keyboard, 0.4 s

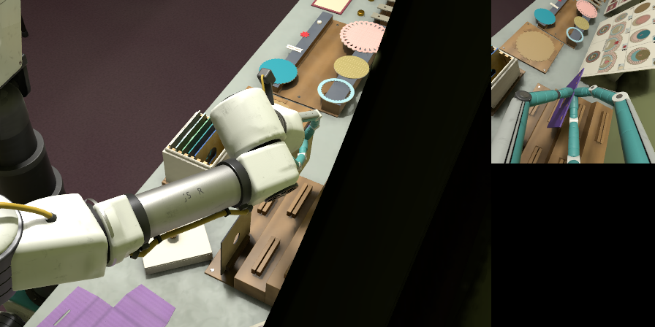R 109 765 729, 34 72 60, 88 -1 -48, 0, tips 0 -6 199, 5 4 199, -4 4 199. Base. Camera 978, 1 75 66, 100 -1 0

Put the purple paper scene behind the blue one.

> a80 r14 w47 k3 j1 z4 index 1 -1 0 middle 0 -1 0
